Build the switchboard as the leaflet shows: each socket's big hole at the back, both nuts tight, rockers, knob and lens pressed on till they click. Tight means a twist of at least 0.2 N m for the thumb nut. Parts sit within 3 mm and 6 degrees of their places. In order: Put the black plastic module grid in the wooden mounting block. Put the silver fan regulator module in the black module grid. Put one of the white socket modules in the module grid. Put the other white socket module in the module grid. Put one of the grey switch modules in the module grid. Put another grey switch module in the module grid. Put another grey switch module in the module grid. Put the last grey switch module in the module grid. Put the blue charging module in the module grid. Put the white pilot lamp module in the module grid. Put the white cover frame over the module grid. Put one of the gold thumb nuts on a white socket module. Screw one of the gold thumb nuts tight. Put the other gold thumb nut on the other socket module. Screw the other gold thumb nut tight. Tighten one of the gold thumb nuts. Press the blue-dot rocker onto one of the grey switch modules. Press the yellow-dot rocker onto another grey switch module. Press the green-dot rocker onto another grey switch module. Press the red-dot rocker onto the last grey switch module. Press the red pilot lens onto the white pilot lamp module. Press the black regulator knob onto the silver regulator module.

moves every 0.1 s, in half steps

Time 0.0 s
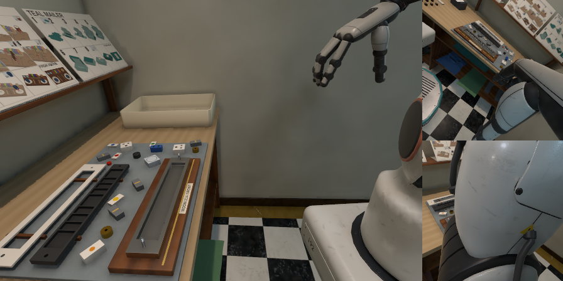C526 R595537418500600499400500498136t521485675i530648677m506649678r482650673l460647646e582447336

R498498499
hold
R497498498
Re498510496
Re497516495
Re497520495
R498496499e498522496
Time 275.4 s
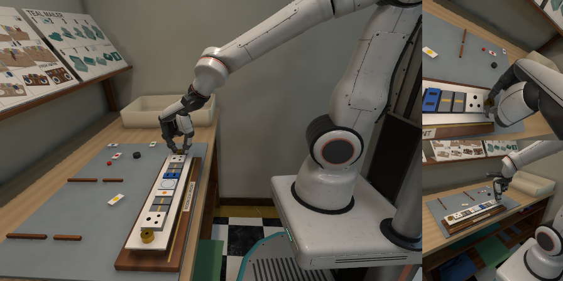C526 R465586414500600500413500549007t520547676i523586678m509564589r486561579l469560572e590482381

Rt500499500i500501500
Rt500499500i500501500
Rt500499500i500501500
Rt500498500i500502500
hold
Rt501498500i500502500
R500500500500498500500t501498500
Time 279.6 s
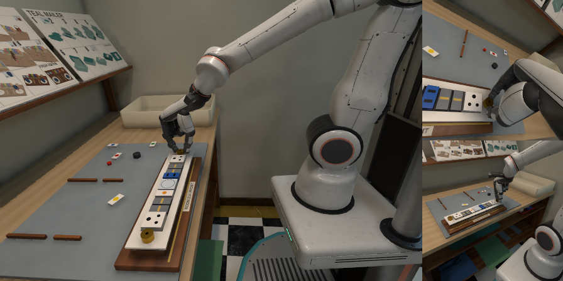C526 R466586415499600499412500548004t513549675i523586677m510562591r486559581l469559573e590482380

R500500497501504498500t517530489i504472489m500502498r499502498l500500499
hold
Rt519531489
Rt511517495i503485495
Rt501502500i500498500m500499500r500500501
Rt500499500i500501500
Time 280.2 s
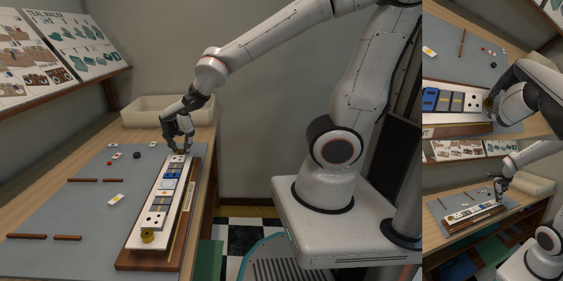C526 R466586415500600500413500549007t512548676i522587678m510564589r486560580l469559572e589482380

Rt500499500i499501500
Rt501498500i499502500
Rt501498500
Rt501497500i500503500
Ri500504500
hold
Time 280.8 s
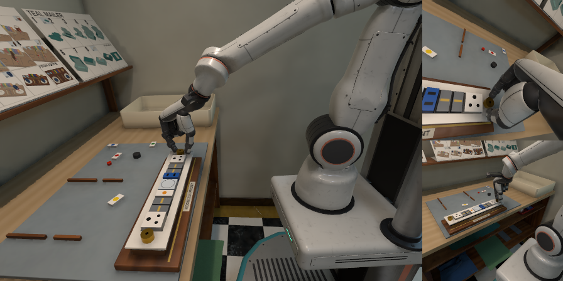C526 R466586415500600500413500550012t513544676i522590677m510563589r486560580l469559572e589482380

hold
hold
R499496502
R500490500
R500480500t503498500m500500503r500499502l500499502
R500478500t505498500i500499500m499499508r500496505l502496504
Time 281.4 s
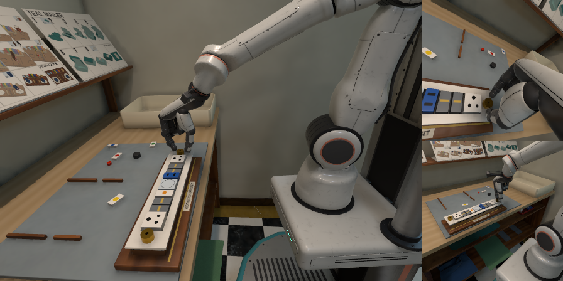C526 R466584415500600500413500550014t514543676i522592678m510563590r486560581l468559573e590483380

Rt506498501m499499506r500498509l501498507
Rt505499501m499499510r500499507l501499504
R500500500r500500506l500500502
Rm500500507l500500502
Rt501500500i499500500r500500503
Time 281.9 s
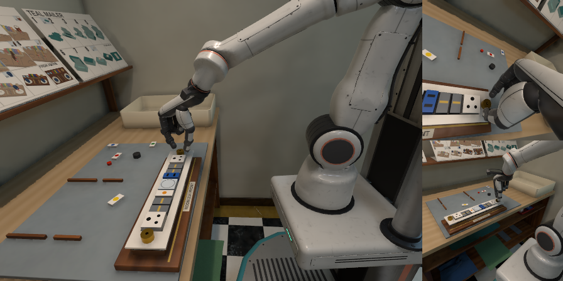C526 R466583415500600500413500550015t520541677i522592678m509561602r486557591l469556579e591483380

Rm500501503r500500502l501500502
Rl501500502
R499498502r500500501l501500502
Rl500500503
hold
R500500500
R500500500500498500500t500502500i500499500
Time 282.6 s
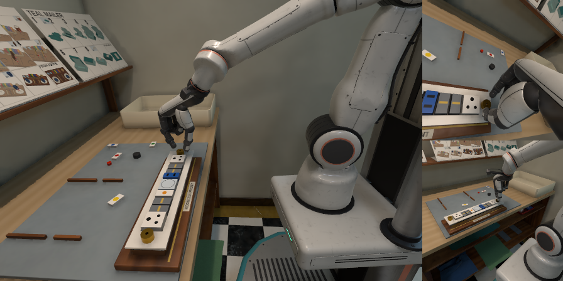C526 R465582415500600500413500550015t521541677i521592678m509562605r486557594l469556585e591483380

R500500500500486500500t500505500i500493500
R502500501500474500500i501490500
R502500501500468500500t500505500i500495500
R500498500500464500500t500504500i500496500
R500498500499464502500t500504500
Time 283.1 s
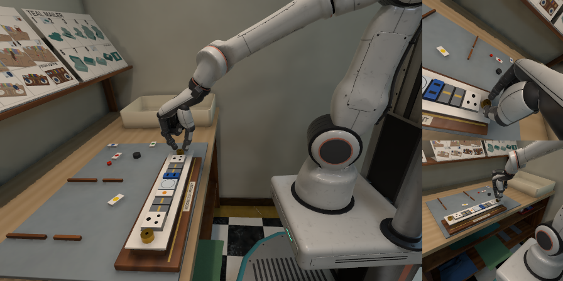C526 R465583415501600501404501528005t521548677i522584678m509562606r486557594l469556585e590482379

R502498501499464502500t501503499i501495499m500500499r500500499l501500499
R502500501497462500500t500501500i500499500m500499500r500501500l501500500
R499500502497462500500i500501500r500500501
R499500502499462502500r500500501
R500498500499460502500t500501500
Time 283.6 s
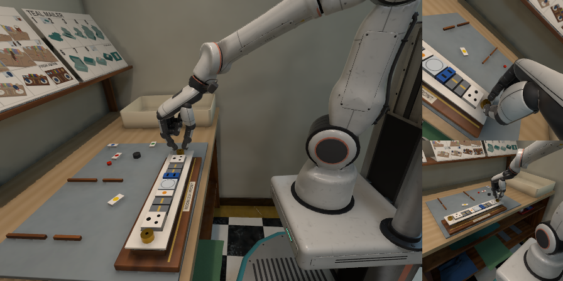C526 R465582415500600501400500492001t522550677i523582678m509561606r486557594l470556585e584482379

R500500500498452499500r500500499
R500500500498444499500
R500500500497444500500
R502500501497464500500
hold
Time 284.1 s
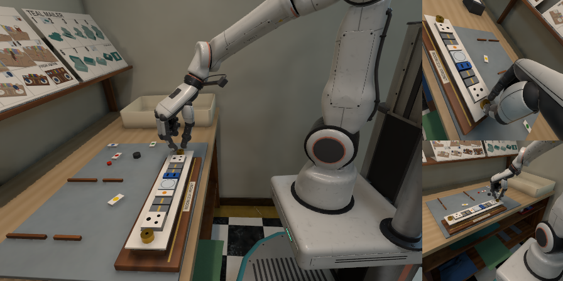C526 R465582415499600501413500450000t522551677i523582678m509561606r486557594l470556585e573481384

hold
R500498500
R500500500
R501504498
R501506498
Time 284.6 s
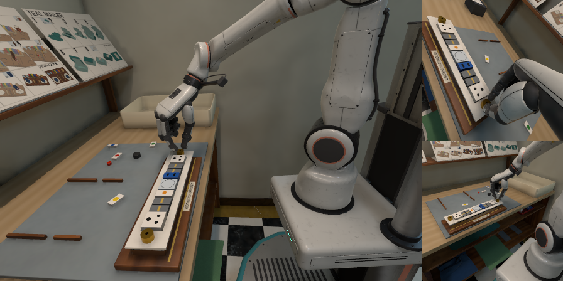C526 R465583415500600500414500450000t522551677i523582678m509561606r486557594l470556585e572481385

R501508498
R503508500
R502510501
R502512501
R503516500
